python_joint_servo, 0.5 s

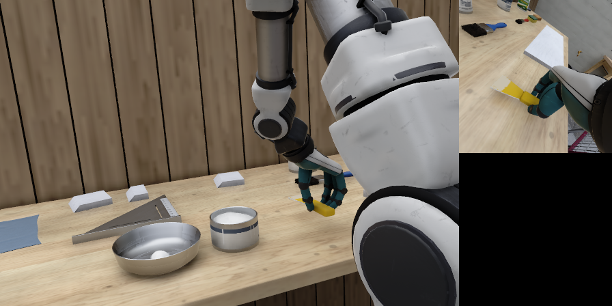R joints 35 24 -21 126 -57 33 130, 480 -551 56, 6 -5 -100, -67 -74 0, 20, tips 15 28 124, 21 63 125, 4 63 125, -12 62 121. Camera 303 216 333, 44 -88 -19, -90 -43 -8
arm.servo_j([0.614, 0.427, -0.363, 2.193, -0.990, 0.570, 2.266])
arm.gripper.move(0.020)
arm.move_thumb(0.015, 0.028, 0.124)
arm.move_index(0.021, 0.063, 0.125)
arm.move_middle(0.004, 0.063, 0.125)
arm.move_ring(-0.012, 0.062, 0.121)

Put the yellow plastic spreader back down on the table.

arm.servo_j([0.585, 0.518, -0.405, 2.214, -1.099, 0.476, 2.426])
arm.gripper.move(0.000)
arm.move_thumb(0.017, 0.054, 0.116)
arm.move_index(0.020, 0.047, 0.120)
arm.move_middle(0.004, 0.054, 0.122)
arm.move_ring(-0.012, 0.059, 0.120)
